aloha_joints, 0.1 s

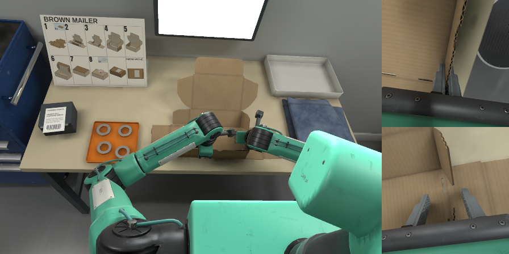R joints 44 33 -74 108 20 -80 73, 577 -114 830, 54 -1 -84, -2 -100 0, 58. L joints 38 22 -59 105 43 -103 -28, 490 66 837, 2 -1 -100, -100 1 -2, 3. Torso joints 701. Base. Camera 36 192 1733, 54 -8 -84, -2 -100 8
[0.656, 0.391, -1.033, 1.841, 0.759, -1.800, -0.481, 0.02, 0.772, 0.573, -1.296, 1.879, 0.344, -1.397, 1.277, 0.53, 0.701, 0.000, 0.000, 0.000]

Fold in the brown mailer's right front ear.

[0.657, 0.389, -1.033, 1.837, 0.763, -1.803, -0.483, 0.00, 0.763, 0.569, -1.301, 1.863, 0.330, -1.382, 1.277, 0.53, 0.701, 0.000, 0.000, 0.000]
